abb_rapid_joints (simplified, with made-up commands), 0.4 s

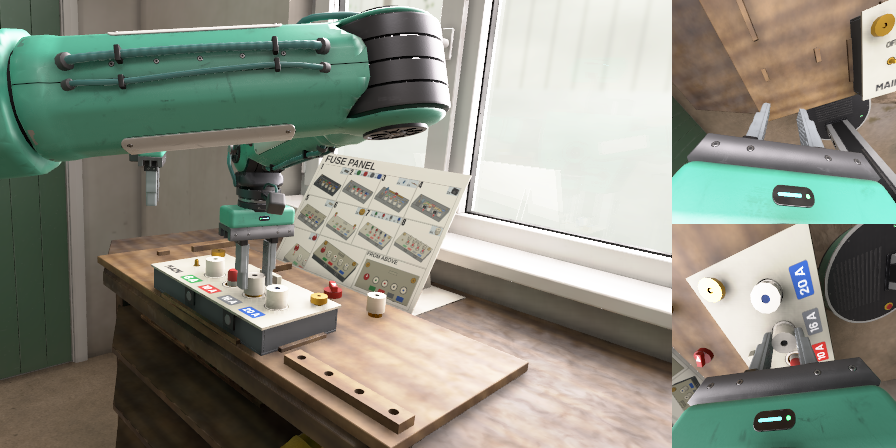R joints 102 36 -111 113 -86 74 -5, 516 -130 871, 0 0 -100, -98 17 0, 33. L joints 103 55 -102 114 -83 86 -152, 526 262 937, -1 0 -100, -50 -87 0, 40. Torso joints 557. Base. Camera 40 -778 1145, 69 69 -21, 71 -70 8
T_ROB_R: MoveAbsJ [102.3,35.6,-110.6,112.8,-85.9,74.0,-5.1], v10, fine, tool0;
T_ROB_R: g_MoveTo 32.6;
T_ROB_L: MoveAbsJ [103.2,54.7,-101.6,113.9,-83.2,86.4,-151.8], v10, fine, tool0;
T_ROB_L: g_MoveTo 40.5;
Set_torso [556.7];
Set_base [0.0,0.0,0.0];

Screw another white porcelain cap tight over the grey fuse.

T_ROB_R: MoveAbsJ [103.9,35.0,-112.4,112.6,-84.7,72.6,46.7], v20, fine, tool0;
T_ROB_R: g_MoveTo 22.6;
T_ROB_L: MoveAbsJ [103.2,54.6,-101.5,113.8,-83.2,86.4,-151.9], v10, fine, tool0;
